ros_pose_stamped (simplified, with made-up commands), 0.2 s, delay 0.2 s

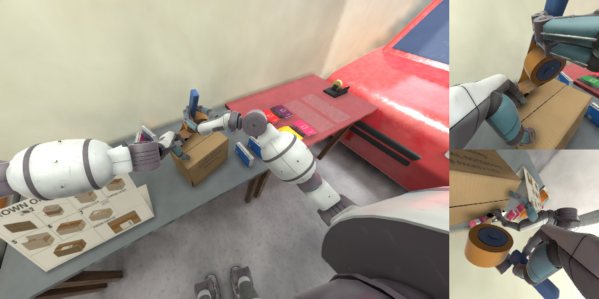R 627 -20 397, 88 45 15, -39 86 -33, 13, tips 34 41 153, 29 79 155, 5 69 152. L 588 55 214, 14 -41 -90, -98 -16 -8, 64, tips 23 -17 153, 30 -102 154, 7 -101 154. Base. Head -14 52. Camera 118 -19 769, 60 -15 -78, -25 -97 0
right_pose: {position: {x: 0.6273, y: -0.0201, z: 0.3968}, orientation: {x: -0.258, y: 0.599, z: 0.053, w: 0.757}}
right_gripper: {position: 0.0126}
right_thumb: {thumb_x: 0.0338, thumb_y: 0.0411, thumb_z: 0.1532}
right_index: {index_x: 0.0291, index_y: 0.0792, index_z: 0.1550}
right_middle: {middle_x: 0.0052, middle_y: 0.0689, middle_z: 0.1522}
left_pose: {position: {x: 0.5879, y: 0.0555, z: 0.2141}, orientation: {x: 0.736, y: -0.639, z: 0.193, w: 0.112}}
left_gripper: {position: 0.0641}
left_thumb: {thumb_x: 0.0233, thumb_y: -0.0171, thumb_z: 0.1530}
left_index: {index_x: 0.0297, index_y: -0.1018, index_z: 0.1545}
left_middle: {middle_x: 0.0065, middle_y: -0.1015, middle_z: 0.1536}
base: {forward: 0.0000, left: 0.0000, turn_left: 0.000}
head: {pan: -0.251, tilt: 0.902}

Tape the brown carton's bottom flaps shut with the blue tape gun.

right_pose: {position: {x: 0.6400, y: -0.0402, z: 0.4521}, orientation: {x: -0.259, y: 0.597, z: 0.052, w: 0.757}}
right_gripper: {position: 0.0000}
right_thumb: {thumb_x: 0.0212, thumb_y: 0.0673, thumb_z: 0.1433}
right_index: {index_x: 0.0288, index_y: 0.0566, index_z: 0.1464}
right_middle: {middle_x: 0.0060, middle_y: 0.0624, middle_z: 0.1488}
left_pose: {position: {x: 0.5840, y: 0.0607, z: 0.2504}, orientation: {x: 0.736, y: -0.640, z: 0.192, w: 0.113}}
left_gripper: {position: 0.0684}
left_thumb: {thumb_x: 0.0212, thumb_y: -0.0149, thumb_z: 0.1531}
left_index: {index_x: 0.0297, index_y: -0.1028, index_z: 0.1545}
left_middle: {middle_x: 0.0061, middle_y: -0.1029, middle_z: 0.1545}
base: {forward: 0.0000, left: -0.0001, turn_left: 0.000}
head: {pan: -0.253, tilt: 0.902}
